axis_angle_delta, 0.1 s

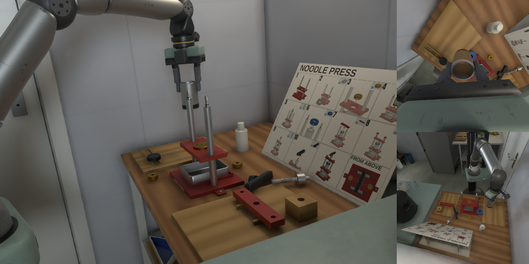R 656 2 227, 0 0 -100, 51 -86 0, 51. Base. Camera 10 -795 395, 61 73 -29, 74 -66 -10

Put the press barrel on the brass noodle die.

position: -2.3 -2.8 4.6; rotation: -0.11 0.99 -0.09 0.2; gripper: 4.1
base: 0.0 0.0 0.0
